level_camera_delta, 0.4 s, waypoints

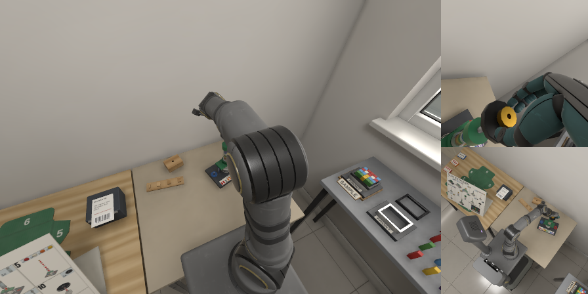R 28 486 530, -1 100 3, 58 -2 82, 33, tips 12 16 104, 17 62 105, 3 63 105. Base. Camera 750, 0 74 67, 100 0 0

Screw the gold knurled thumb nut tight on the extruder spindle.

R500500500500418500501t500501500i501500500m500499500 B500500500
